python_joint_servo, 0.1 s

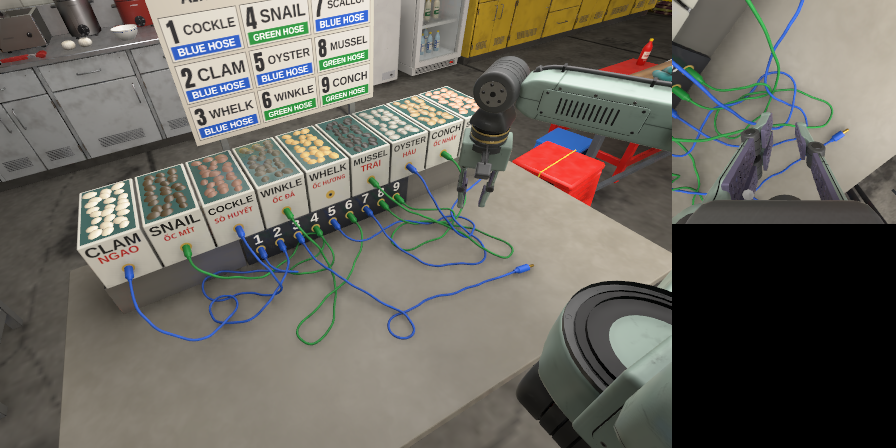R joints 90 108 -81 112 105 -89 71, 621 -244 132, 7 -7 -99, -74 -68 0, 29. Torso joints 621. Base. Camera 213 267 608, 68 -31 -67, -47 -88 -6
arm.servo_j([1.572, 1.893, -1.416, 1.956, 1.831, -1.551, 1.240])
arm.gripper.move(0.029)
torso.move(0.621)
base.move(0.000, 0.000, 0.000)

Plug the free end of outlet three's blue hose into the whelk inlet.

arm.servo_j([1.726, 1.875, -1.412, 2.098, 1.819, -1.554, 1.641])
